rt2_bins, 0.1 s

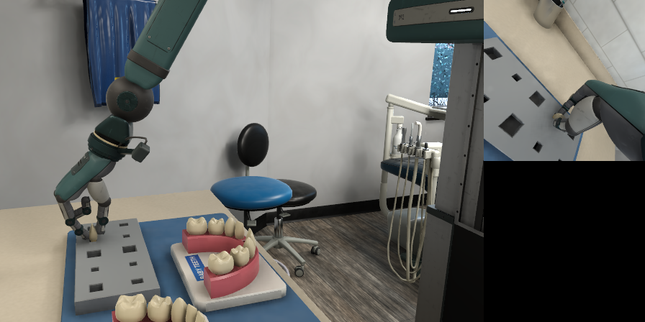R 677 -125 949, -17 -13 -98, 98 2 -17, 2, tips 15 34 124, 17 58 126, 6 44 66. Base. Camera 660 630 1248, -31 -92 -24, -95 32 1

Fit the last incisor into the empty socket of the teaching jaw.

0 128 128 132 128 128 128 255 128 128 128 128 128 128 128 128 128 128 128 128
